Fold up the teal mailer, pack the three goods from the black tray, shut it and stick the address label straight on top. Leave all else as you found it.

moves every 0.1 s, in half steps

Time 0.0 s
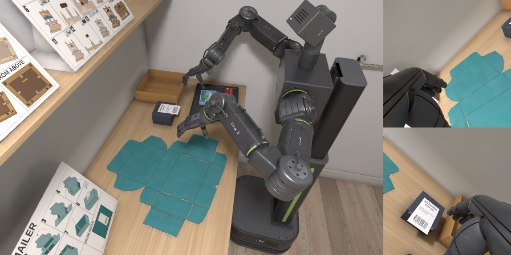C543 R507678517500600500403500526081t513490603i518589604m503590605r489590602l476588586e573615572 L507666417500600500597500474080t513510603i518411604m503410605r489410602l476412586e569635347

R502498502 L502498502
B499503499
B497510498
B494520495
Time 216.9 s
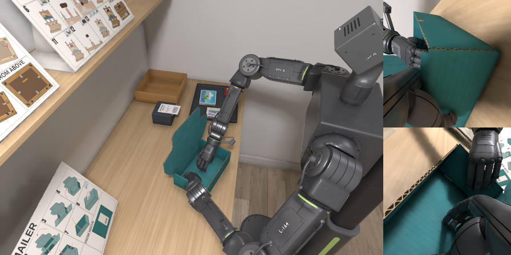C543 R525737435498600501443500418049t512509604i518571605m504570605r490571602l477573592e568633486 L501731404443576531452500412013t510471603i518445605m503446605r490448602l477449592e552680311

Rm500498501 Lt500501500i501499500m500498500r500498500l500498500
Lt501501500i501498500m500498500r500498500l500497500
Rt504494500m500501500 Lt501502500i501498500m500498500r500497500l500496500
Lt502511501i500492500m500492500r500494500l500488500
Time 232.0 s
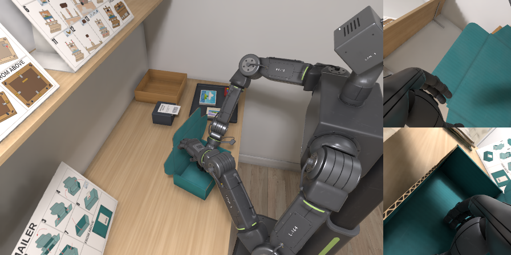C543 R525737435498600501443500418052t513508605i518574605m503571605r490571602l477573592e568633486 L503677406459585533543550425039t513487604i518435605m504435605r489434602l476432592e563690318

Rm500501500 L494432556519458493500e503536634
Ri500497500 L494430560517458495500e491522632
Ri500494501 L495430564517458495500e472502616
L489442565516460496500e461488593
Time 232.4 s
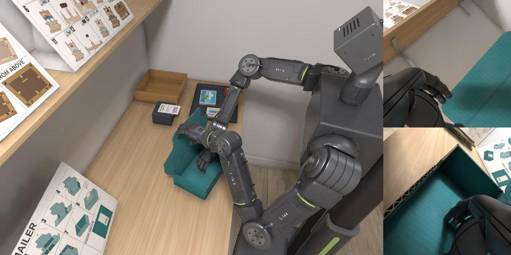C543 R525737435498600501443500418054t513507604i518576605m504570605r490571602l477573592e568634486 L502665416454583531562555444039t513487604i518435605m504435605r489434602l476432592e562694340

Rt503500501i500493501m500502502 L480464564516462496500e467484580
L477482552513472499500e483490562
Ri500491500 L484494532506484500500
Rt502501501m499502501 L495498515503494501500
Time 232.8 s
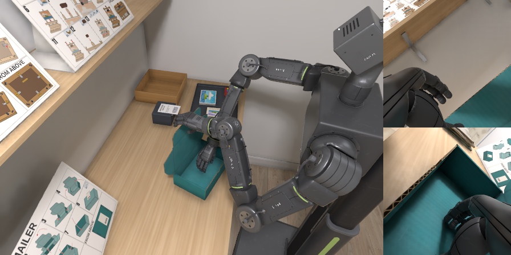C543 R525737435498600501443499418052t513507604i518572605m504570605r490571602l477573592e569634486 L498662424451582529571557458039t513487604i518435605m504435605r489434602l476432592e558692351

Ri500492500
Rm499502501
hold
Rt502501500
Rm499503501
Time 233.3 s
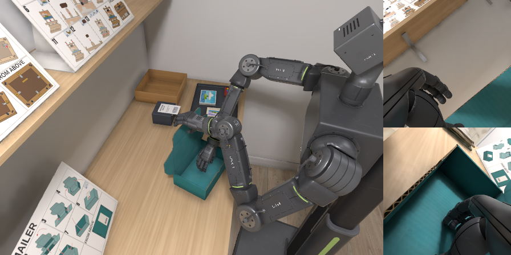C543 R525737435498600501443499418050t513507605i518570605m504570605r490571602l477573592e568634486 L498662424451582530571558459039t513487604i518435605m504435605r489434602l476432592e558692352

Rt502502500 L498502501
Ri500496500
Ri500497500
hold
Rt501502501
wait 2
Rt501502501m499503501 L493512503t500495500i500505500m500504500r500505500l500504500
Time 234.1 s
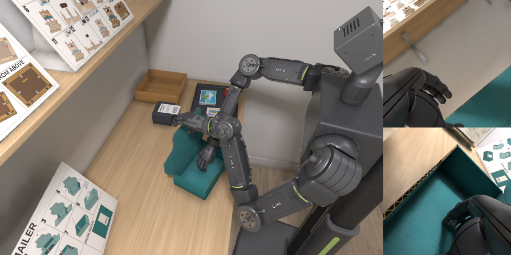C543 R525737435498600501443499418050t513508605i517570605m503571605r490571602l477573592e569634486 L498662424450582530570558459039t513487604i518435605m504435605r489434602l476432592e558692352

L486524508e492498484
L478534511i500505500m500504500l500504500e483492472
Rt501502500i501497500 L479534512t500496500i500505500m500504500r500505500l500504500e474488467
L484524508t500496500i500505500m500504500l500505500e482490475
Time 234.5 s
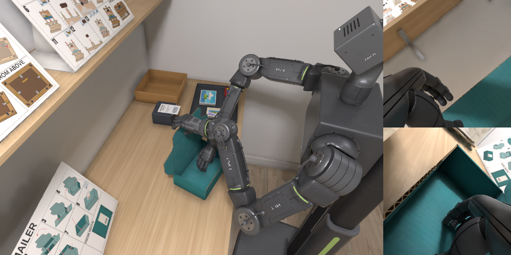C543 R525737435498600501443500418050t513508605i517570605m503571605r490571602l477573592e568633486 L496667425450582529570558459029t513482604i518441605m504440605r489440602l476437592e556691348

Ri501498500 Li500505500m499504500r500505500l500505500e489496487
Rt501503500 Lt500496500i500505500m499504500r500505500l501505500
L501502502t500496500i500505500m500504500l501506500
Lt500496500i500505500m500504500r500505500l500505500
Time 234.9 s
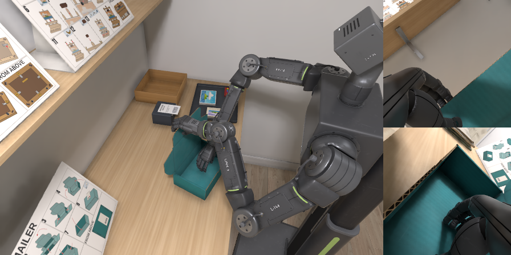C543 R525737435498600501443499418050t513508604i518570605m504571605r490571602l477573592e569634486 L495668426450582529570558459019t513478604i517447605m503445605r489446602l477443592e554690347

Lt500496500i500505500m500504500r500505500l500505500
Lt500496500i500505500m500504500l500505500
Lt500496500i500505500m500504500r500505500l500506500
Lt500496500i500506500m500504500r500505500l500506500
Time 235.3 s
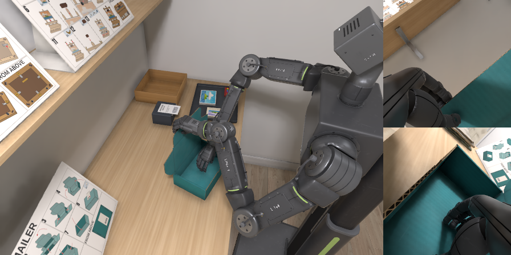C543 R525737435498600501443499418050t513508604i518570605m504571605r490571602l477573592e569634486 L495668426450582530570558459009t513473604i518452606m503449605r489451602l477450592e555690347

Rt500503501i501498500 Lt499496500i500506500m500504500r500505500l500506500
Lt499499500m500504500r500505500l500500499
Lt499500500i500501499m500505500
Lm500505500
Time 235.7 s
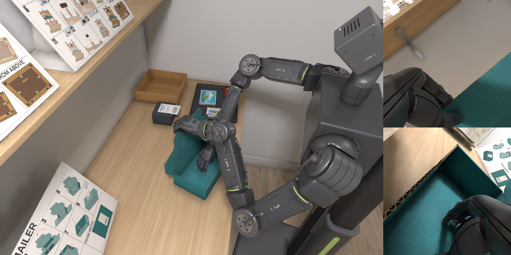C543 R525737435498600501443500418050t513508605i518570605m503571605r490571602l477573592e569634486 L495668426450582530570558458006t513473605i518455606m503454605r489456603l477452591e554690347

Ri500499501m499502501 Lt500492498i500506498m500500499l501500500
Lt502481494i499510497m500501499r501503499l501500500
Lt503472488i498516494m501504497r501505498
Ri499500500 Lt504470486i498518492m501506497r501506497
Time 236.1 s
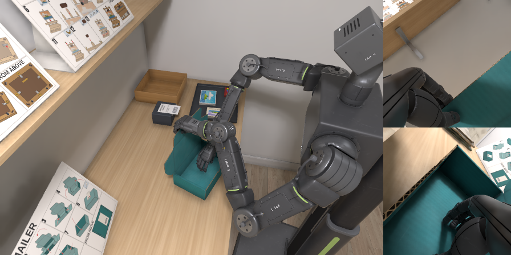C543 R525736435498600501443499418050t513508605i518570606m503571606r490571602l477573592e569634486 L495668426451582529570558458002t513471605i518456606m503456604r489456603l477452591e554690347

Lt504470485i497520490
Li497518491
Rt501502500i500501500 L498502501502500506500i498516492
Rm500501500 L500504500508498516500i498515493
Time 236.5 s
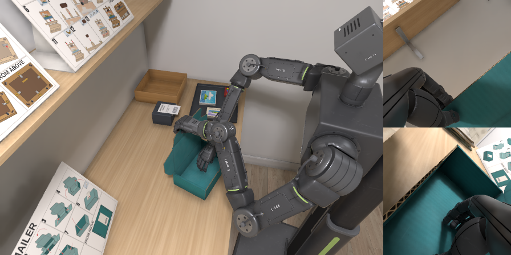C543 R525736435498600501443499418050t512508605i518570606m503571605r490571602l477573592e569634486 L495668426450582530570558458000t513470604i518459605m504457604r489457602l478452591e555690347

L505508496515498526500
L513512490519500533500
L520520486520500535500
L524528484521500537500t504471486i498519491m500505497r502506497
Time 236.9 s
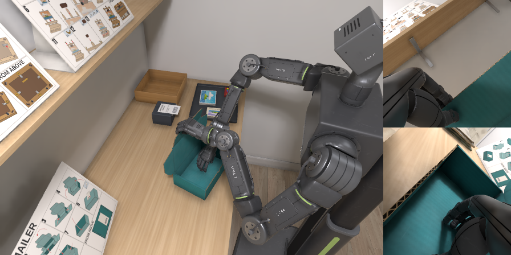C543 R525737435498600501443499418050t512509604i518570605m503572605r490571602l477573592e569634486 L497668425438569537560572465000t513469604i518456606m504457604r489456602l477451591e563694341

L524542484520500535500e595526463
Rt501501500m501500500 L520554486519500533500e595522469
Rm501499500 L515564490519500531500e595518484
Ri499501500 L508566493518500529500t503475488m500507497e592516505
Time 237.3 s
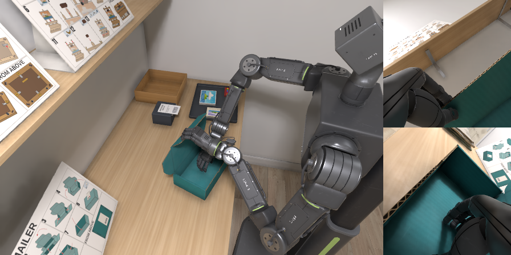C543 R526737435498600501443499418050t512509604i518571605m503572605r490571602l477573592e569634486 L501674422426550544544586475000t513467604i518457606m504456604r490456602l478451591e578698336

Rt502500501 L503570497514500525500e574510514
L500568500510500520500e535504501
Rm500498501 L498552501504500509500e509500494
L500526500498500494500t503473486m500506497r500503498e511500500
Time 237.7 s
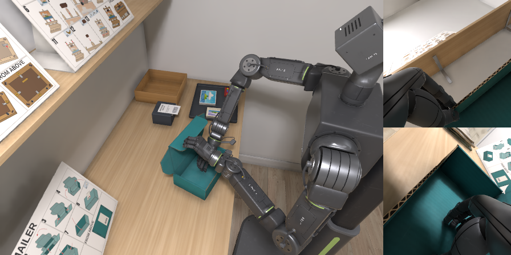C543 R526737435498600501443500418050t512509604i517571605m503572605r490571602l477573592e568634486 L502683422420537547532593481000t513469604i518458606m504456604r490458601l478452591e586699336

L500494496491500482500e510500503
Ri500501500 L506470493486500469500e483498489
L508458493478500461500e440492474
Rt503500500 L507456495474502456500
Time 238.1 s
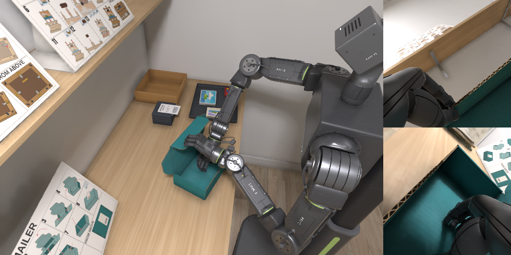C543 R526737435498600501443499418050t512509605i517571605m503571605r490571602l477573592e568634486 L503678421425549543543587477000t514468604i518458606m504457604r490457601l478452591e583699335

Rt503499500 L506464498477504462500
L504480500484504476500
Ri500501500
Ri500502500
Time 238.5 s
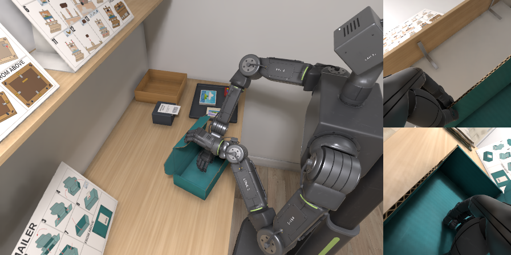C543 R525737435498600500443499418050t512508604i517570605m504570605r490571602l477573592e569634486 L504674420434565539556576467000t513468604i518458606m504457604r490457601l478452591e573697333

Rt503501501
hold
Lt502480491i498513494m500505498r500502499
Ri500503500 Lt500493497i500505498m500502499r500501500
Lt500501500i499500500m500499500r500499500l500499500
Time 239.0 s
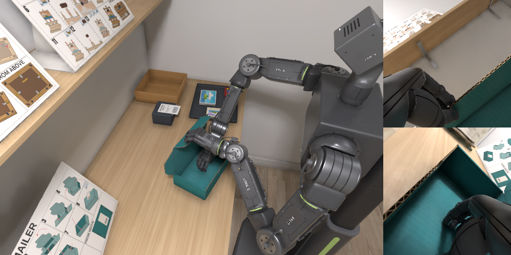C543 R525737435498600501443500418050t513508604i518570605m504570605r490571602l477573592e568634486 L504674420435565539556576467000t514469604i521458605m504457604r489457601l478452591e572697333

Li497498500m500498500r500498500l500498500
Lt500501500i498498500m500497500r500497500l500497500
Rt503501501 Lt500502500i499497500m500497500r500497500l500497500
Lt500505500i500492500m500494500r500494500l500494500
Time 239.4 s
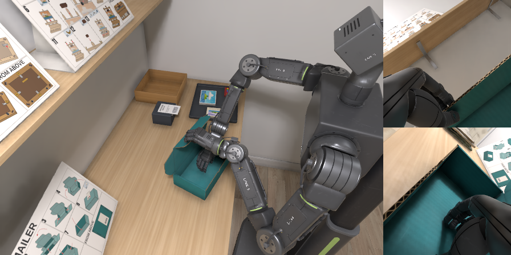C543 R525737435498600501443500418051t513508604i518572605m504570605r490571602l477573592e568634486 L504674420435565539556576467003t513470604i518455606m504454604r490454601l478449591e572697333

Rt503502501 Lt500510500i500485500m500488501r500490500l500491501
Ri501500501 Lt500515500i500484499m500488501r500487501l500489501
Rm499500501 Lt500511500i500486499m500487501l500489500
Li500493500r500490501l499493500
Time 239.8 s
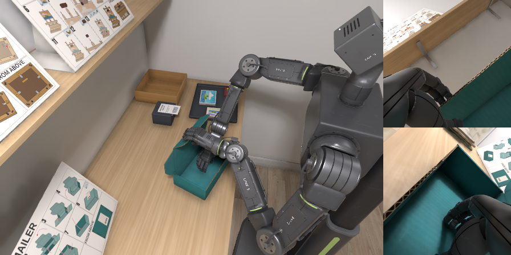C543 R525736435498600501443500418051t513508605i518572606m504570605r490571602l477573592e568633486 L504674420435565539556576467030t513483604i518439605m504441605r489442602l478437592e572697333

Ri500499500 Lr500494500
hold
Rt502501500
R506524504i500498500m499501500
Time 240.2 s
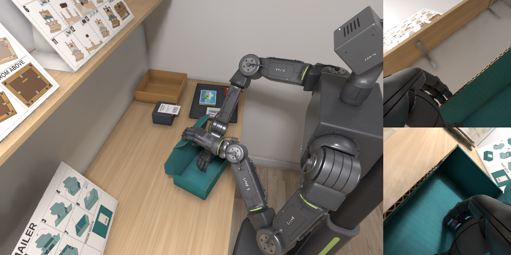C543 R525737435498600501443500418051t513508605i518572606m504570605r490571602l477573592e568633486 L504674420435565539556576467036t513485604i518436606m504437605r489436602l477434592e572697333

R506512504
R505500507
R504498511i500497500
R503498514m499500500 L506494498
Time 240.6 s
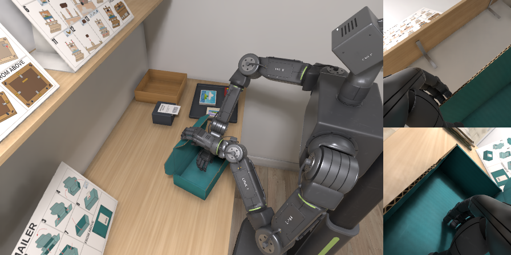C543 R525736436498600501443500418048t515510605i518570606m503571605r490571602l477573592e569633487 L504675421435566538557576467036t513485604i518436606m504437605r489436602l477434592e572697333

R504504516m500499500e496492495 L526476485
R503508518t499498500i500501500e495496493 L543460468499500498500
R504508520500498500500i500501500m501500500e499498498 L527474438495504491500
R504508526500496500500t496495500m501500500e504504505 L497502411490508485500
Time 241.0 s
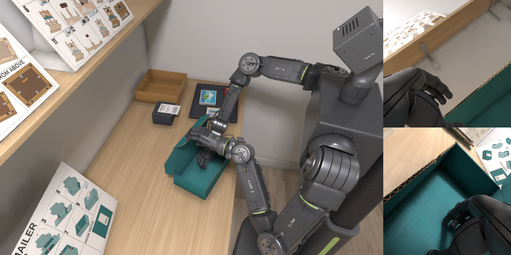C543 R525736439498600500443499418045t517513605i518570605m503571605r490571602l477573592e569632486 L508670414437568538558574465036t513485604i518436606m504437605r489436602l477434592e573696330

R506508543500492500500e513504516 L472524391486510480500
R506508560500488500500t495493500e521508526 L465532383485510478500
R512508581501484502500t494492500e529512536 L463532383485510478500
R516508597500480500500t493491500e535512540 L464534385486510480500
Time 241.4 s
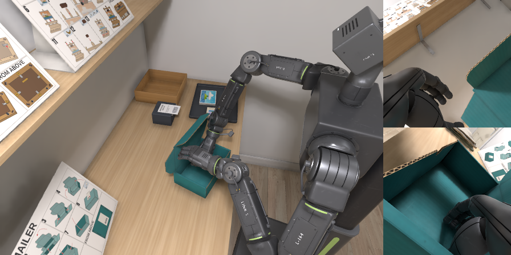C543 R526736448498600500449499414046t515512604i518570605m504571605r490571602l477573592e571631490 L502676394449578536564562455036t513485604i518436606m504437605r489436602l477434592e568686306

R519508609500478500500t494491499e537514539 L460534387486508482500
R518508613500476500500t494490499e538516537 L458536387487504484500
R516508614500476500500e542522535 L453538390491500488500
R516508607500478500500e540530532 L450542393495496491500
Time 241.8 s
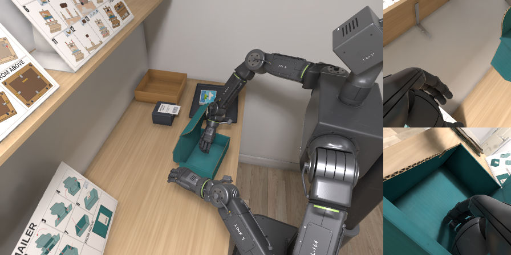C543 R528737466498600499461499408053t509505604i518571605m504570605r490571602l477573592e578633497 L495683374457585532568553450036t513485604i518436606m504437605r489436602l477434592e568667286

R516508597502480499500t499496500e538530526 L445544397497494497500
R516508584502484499500t500497500e531532520 L444548400499490498500
R512508564502488499500t501498500e524526512 L440550401501488502500
R509508546502492499500t502499500 L442548407501486502500
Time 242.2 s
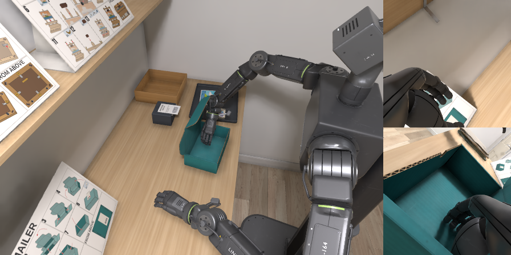C543 R530737479498600499470499405054t509504604i518571605m504570605r490571602l477573592e583637501 L484691357457585530571553453036t513485604i518436606m504437605r489436602l477434592e571659279

R506508526t503500500 L459534434499490503500
R504500516t503501500 L481518467
R504462505t503502500e515474518
R503418497500500500500i500499500m499501500e533450534
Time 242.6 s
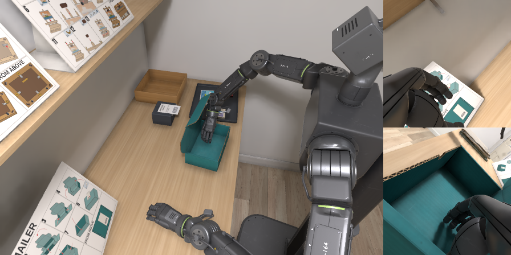C543 R531734481499600500471500404053t512506604i518571605m504571605r490571602l477573592e585637502 L480695351455585528572553455036t513485604i518436606m504437605r489436602l477434592e571658278

R506380489499504503500t501502500e550428547 L504498500
R515368488499510503500e566426549
R531380490494522502500e584438551
R547402494493532503500m501499500e605454549
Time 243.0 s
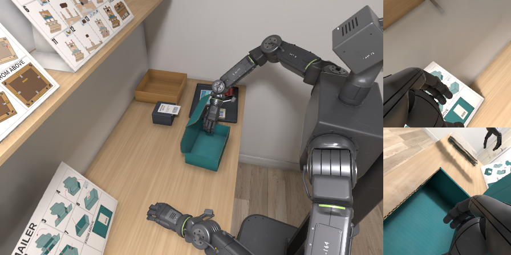C543 R533713480497600499463498407051t513507604i518570605m503571605r490571602l477573592e596625510 L480695350455585528572553455036t513485604i518436606m504437605r489436602l477434592e572658278

R560430500489540504500t500501500e614476546
R565448502490544506500e618488538
R568462504489546504500e617502530
R565470502489544504500e613506520
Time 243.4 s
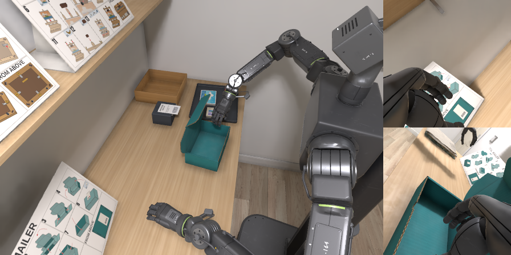C543 R544704480493600495441492420050t513508604i518570605m504570605r490571602l477573592e616621517 L480695351455585528572553455036t513485604i518436606m504437605r489436602l477434592e572658278

R545480500491530504500e582506511
hold
R508496499
R502498499500502500500
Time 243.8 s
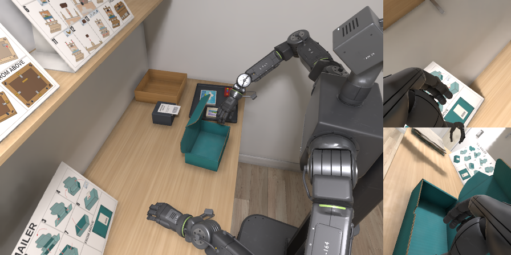C543 R548703480491599493433489426050t513508604i518570605m504570605r490571602l477573592e626622518 L480695351455585528572553455036t513485604i518436606m504437605r489436602l477434592e572658278

hold
hold
hold
hold
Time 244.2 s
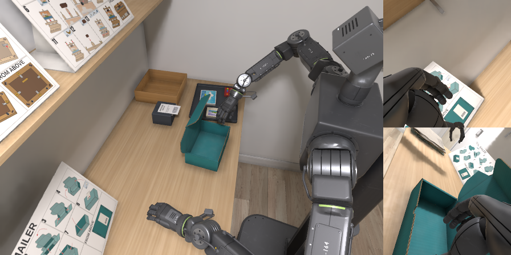C543 R548702480491599493433489427050t513508604i518570605m504570605r490571602l477573592e626622518 L480695351455585528572553455036t513485604i518436606m504437605r489436602l477434592e572658278

hold
L504498499
hold
R504498499
hold
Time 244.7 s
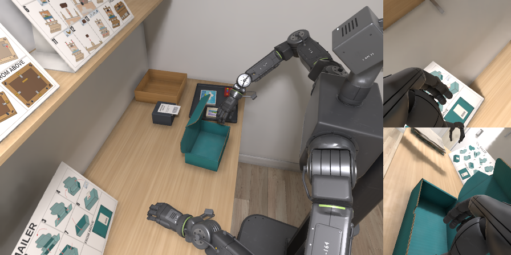C543 R548702480491599493433489427050t513508604i518570605m504570605r490571602l477573592e626622518 L481695350455585528572553455036t513485604i518436606m504437605r489436602l477434592e572658278

hold
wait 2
R501498497500498500500
R496498491499496503500
R490496480497494508500
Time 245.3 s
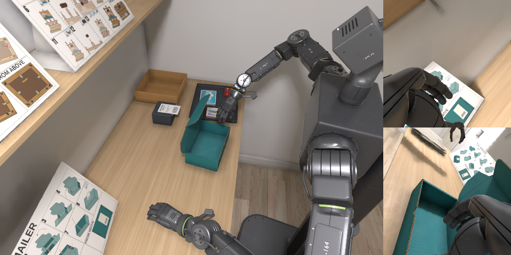C543 R548702479491599493434489426050t513508604i518570605m504570605r490571602l477573592e626622518 L481695350455585528572553455036t513485604i518436606m504437605r489436602l477434592e572658278

R482492466494492513500
R476488454492490518500
R469484441490488523500
R463480433488488528500
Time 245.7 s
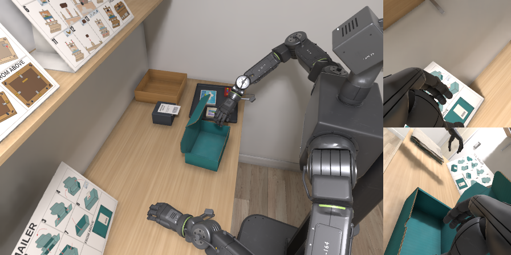C543 R544701472482598488439480423050t513508604i518570605m504570605r490571602l477573592e623624518 L481695350455585528572553455036t513485604i518436606m504437605r489436602l477434592e572658278

R459476424485488534500e485550495
R457470418485490538500e486560492
R455464417482494541500e490566491
R454458419481498544500
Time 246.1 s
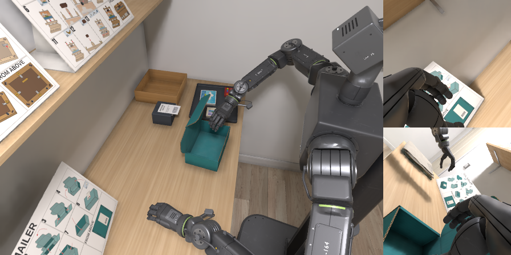C543 R535696459464591479450462422050t513508604i518570605m504570605r490571602l477573592e620633517 L481695350455585528572553455036t513485604i518436606m504437605r489436602l477434592e572658278

R455454428481504544500
R455450440481510546500
R455446457481518546500
R456444476483526543500
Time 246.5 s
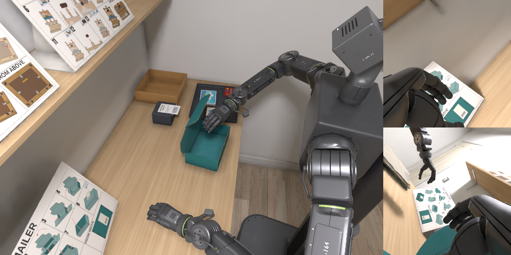C543 R526687447441576472460442429050t513508604i518570605m504570605r490571602l477573592e621646514 L481695350455585528572553455036t513485604i518436606m504437605r489436602l477434592e572658278

R459444499486534542500
R464446518487540537500
R477452528485542532500e551606444
R498466533480542525500e563610430
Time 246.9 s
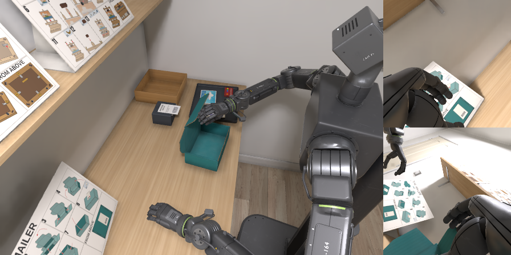C543 R519678449421559480461428443050t513508604i518570605m504570605r490571602l477573592e626662508 L481695350455585528572553455036t513485604i518436606m504437605r489436602l477434592e572658278

R522486528472538517500e579610417
R544504524467534509500e593600408
R561518519463530504500e603586400
R573526523463530499500
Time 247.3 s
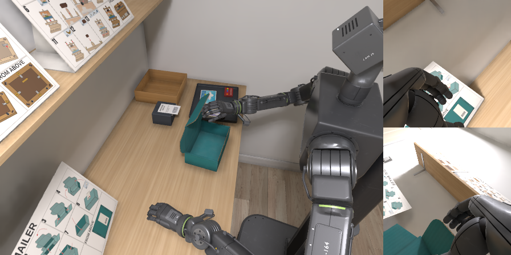C543 R524676453415550487457417465050t513508604i518570605m504570605r490571602l477573592e641678494 L481695350455585528572553455036t513485604i518436606m504437605r489436602l477434592e572658278

R583532532466532496500
R588536543471534492500
R592540550477536490500
R594540554481536490500
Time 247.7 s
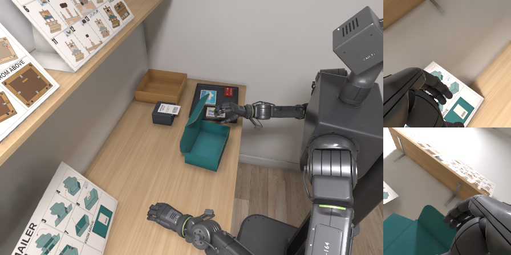C543 R538682459415552493449415489050t513508604i518570605m504570605r490571602l477573592e660684477 L481695350455585528572553455036t513485604i518436606m504437605r489436602l477434592e572658278

R594538554487534488500
R593534552490532487500
R588532549494530485500
R581526543499526486500
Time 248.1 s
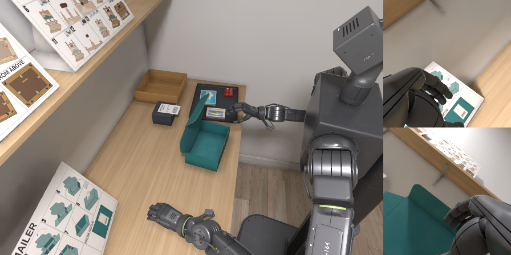C543 R554688468419558505442419506050t513508604i518570605m504570605r490571602l477573592e677680462 L481695350455585528572553455036t513485604i518436606m504437605r489436602l477434592e572658278

R570522537499522487500
R558516529500518489500
R545512521501514491500
R529506514
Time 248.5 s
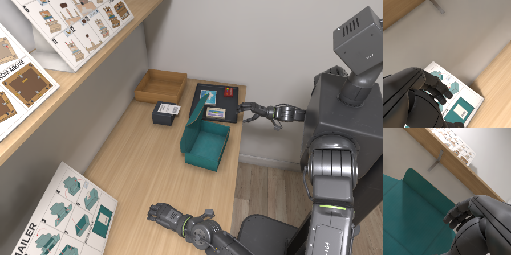C543 R565692474424563514438423513050t513508604i518570605m504570605r490571602l477573592e685675454 L481695350455585528572553455036t513485604i518436606m504437605r489436602l477434592e572658278

R516504509
hold
hold
hold
hold
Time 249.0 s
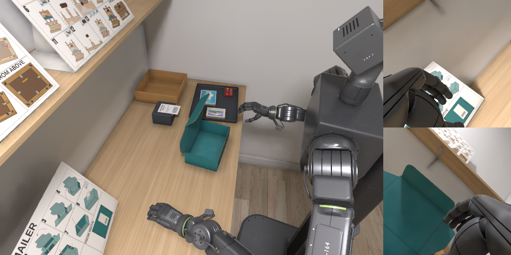C543 R567692475425564515437423513050t513508604i518570605m504570605r490571602l477573592e687674453 L481695350455585528572553455036t513485604i518436606m504437605r489436602l477434592e572658278

B501494500
B502483499
B503469498
B504457497
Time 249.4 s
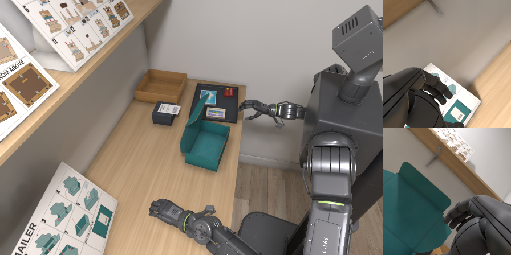C543 R568692481425564516437423513050t513508604i518570605m504570605r490571602l477573592e689674460 L482695356455585529572553455036t513485604i518436606m504437605r489436602l477434592e573658285

B505447496
B506442496
B506441496
B505444496
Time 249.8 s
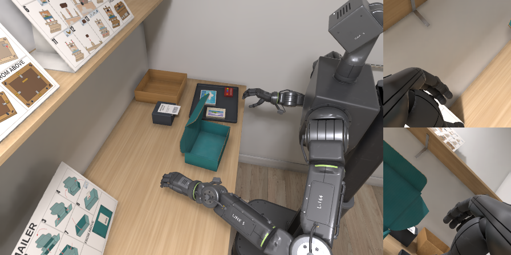C543 R577692507425564516437423514050t513508604i518570605m504570605r490571602l477573592e697674482 L489694384455585529571553454036t513485604i518436606m504437605r489436602l477434592e579658310

B505449497
B504459498
B503471498
B501485498
